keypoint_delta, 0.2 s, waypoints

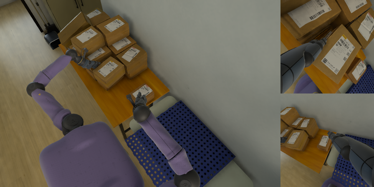R -78 820 420, -68 68 27, 66 41 63, 26, tips 52 88 63, 26 129 85, 7 129 85. L -317 983 769, 78 42 -46, 7 -79 -60, 26, tips 52 -88 63, 26 -130 84, 7 -130 84. Camera 1198, -3 86 51, 100 4 0

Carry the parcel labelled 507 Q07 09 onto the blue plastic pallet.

R500506502500497504493495499t500500500m500500500 L496506501501505504500498499t500500500i500503502m500500500
